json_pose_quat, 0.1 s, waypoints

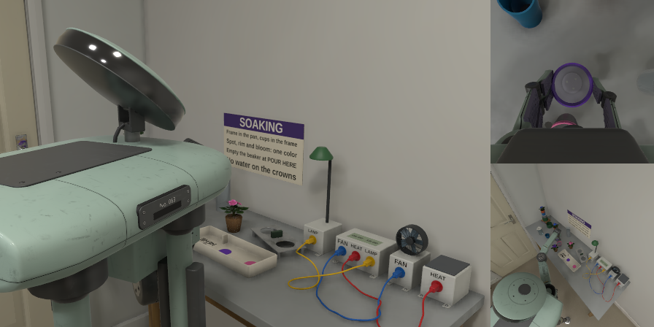R 875 383 63, 22 36 -91, 85 -53 0, 63. Base. Camera -497 -547 603, 88 42 -23, 44 -90 0
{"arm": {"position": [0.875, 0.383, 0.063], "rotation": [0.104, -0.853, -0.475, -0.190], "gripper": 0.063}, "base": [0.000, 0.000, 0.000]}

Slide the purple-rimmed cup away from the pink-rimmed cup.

{"arm": {"position": [0.900, 0.389, 0.065], "rotation": [0.107, -0.854, -0.474, -0.187], "gripper": 0.062}}
